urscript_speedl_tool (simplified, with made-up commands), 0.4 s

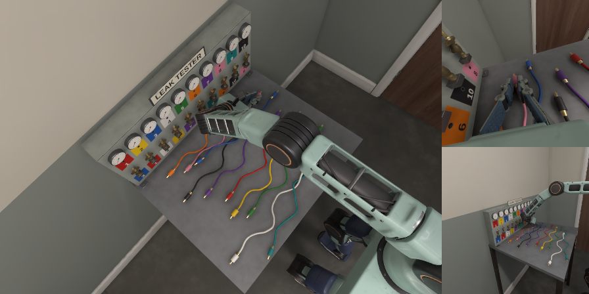R 42 917 557, 56 55 61, 74 0 -67, 13. Base. Camera 938, -9 93 36, 100 10 0

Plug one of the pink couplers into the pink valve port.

speedl(in_tool([0.075, -0.007, -0.030, 0.22, 0.00, -0.15]), a=5)
rq_move(255)
set_base([0.000, 0.000, 0.000])
